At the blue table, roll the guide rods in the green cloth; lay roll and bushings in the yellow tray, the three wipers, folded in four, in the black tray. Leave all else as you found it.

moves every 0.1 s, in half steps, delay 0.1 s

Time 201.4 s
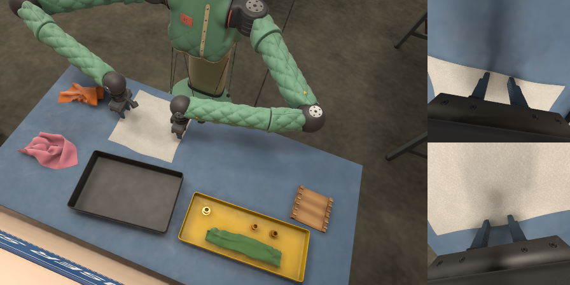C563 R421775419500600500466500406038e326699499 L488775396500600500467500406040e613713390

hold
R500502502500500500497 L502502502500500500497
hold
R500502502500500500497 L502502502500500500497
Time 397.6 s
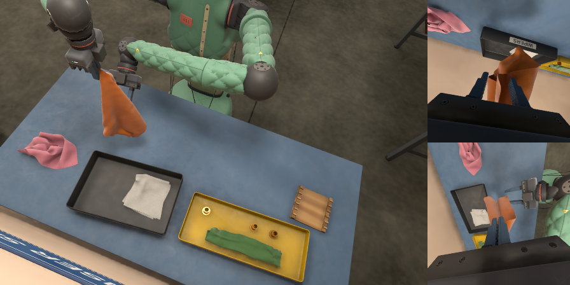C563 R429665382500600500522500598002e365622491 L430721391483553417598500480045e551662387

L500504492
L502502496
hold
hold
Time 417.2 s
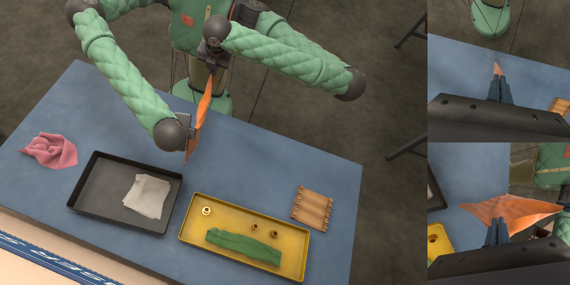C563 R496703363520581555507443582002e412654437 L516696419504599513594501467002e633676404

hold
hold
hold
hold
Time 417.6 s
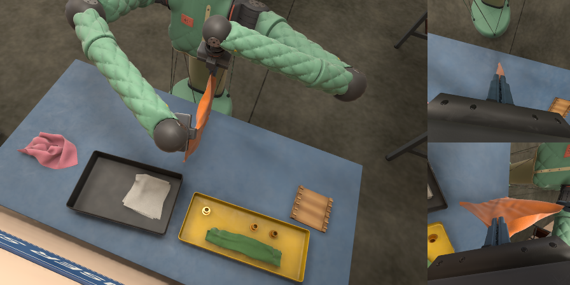C563 R496703362520581555507443582002e412654437 L516696419504599513594501467002e633676404

hold
hold
hold
hold
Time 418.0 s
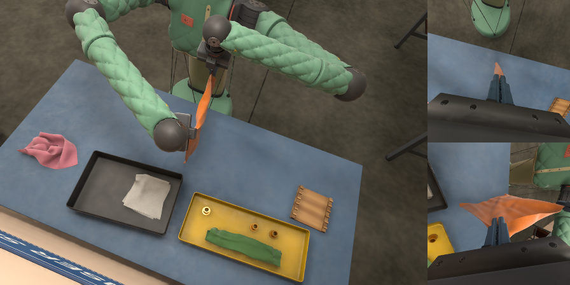C563 R496703363520581555507443582002e412654437 L516696419504599513594501467002e633676404

hold
hold
hold
hold
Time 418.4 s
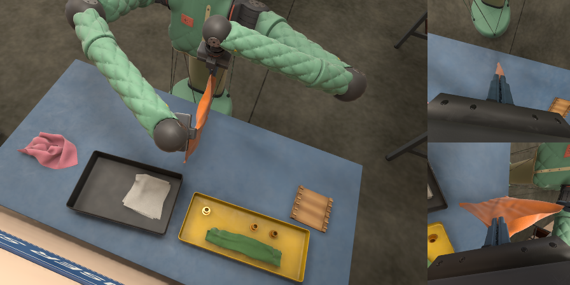C563 R496703362520581555507443582002e412654437 L516696419504599513594501467002e633676404

hold
hold
hold
hold
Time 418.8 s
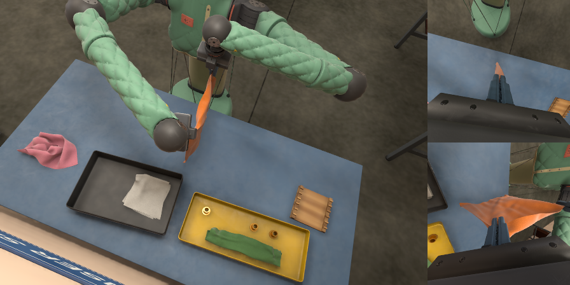C563 R496703362520581555507443582002e412654437 L516696419504599513594501467002e633676404

hold
hold
hold
hold
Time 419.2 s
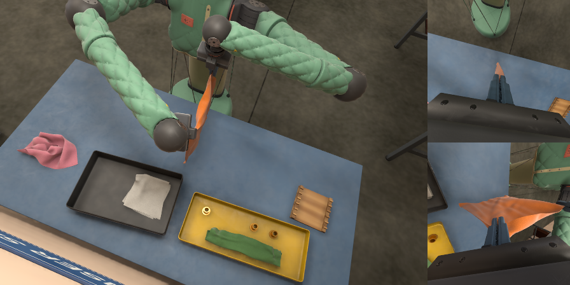C563 R496703362520581555507443582002e412654437 L516696419504599513594501467002e633676404

hold
hold
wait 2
R496502504 L496502504
R494508506 L494508506
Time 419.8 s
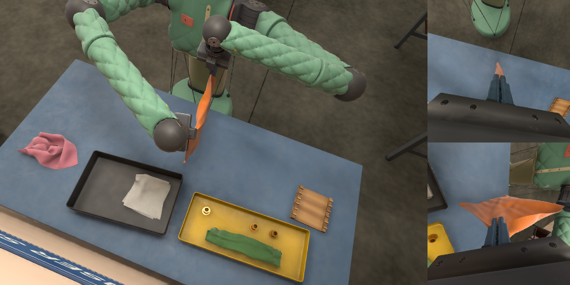C563 R496703363520581555507443582002e412654437 L516696419504599513594501467002e633676404

R488518508 L490516508498502498500
R484526508 L486524510
R478534510502502500500 L480530512
R476536512502502502500 L476534512
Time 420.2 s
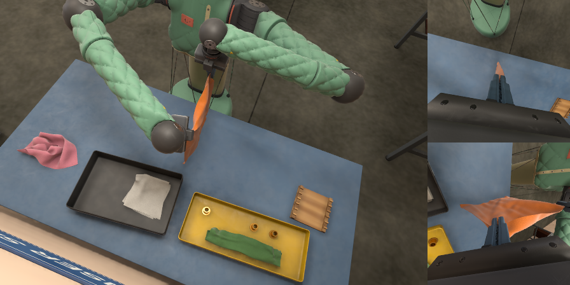C563 R494708363520581555507443582002e410655437 L514701420505599512594499466002e632677402

R472536514500502502500 L472534514500500498500
R470534514496502502500 L470532516498500496500
R468532516496502502500 L468532516498500496500
R466530518 L466530516498500496500
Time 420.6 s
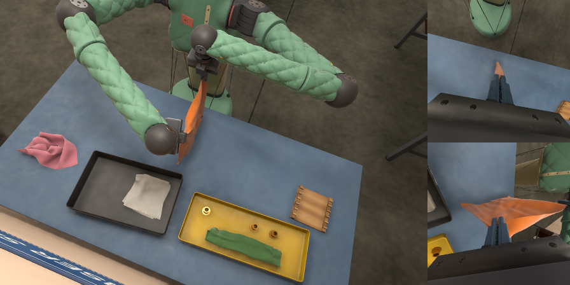C563 R488717366520582554509443582002e403658438 L508709422507599512594497466002e626679399

R466530518498500502500 L466528516498500496500e460506479
R466530518496502504500 L464528518498500496500e456504479
R464528516 L464528518498500496500e454508479
R466528516496502502500 L464528518498500496500
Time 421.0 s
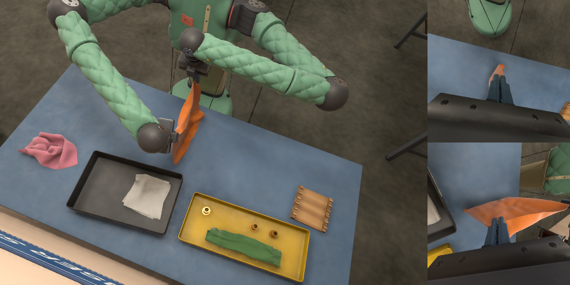C563 R481724369519583552512445583002e396659441 L501716425510599511594494466002e617679394

R466530516496502504500 L466530516498500494500
R466528516e486510502 L466530516498500492500
R466526516498500504500 L468530516496500492500
R468526516496502506500 L468530516496502494500
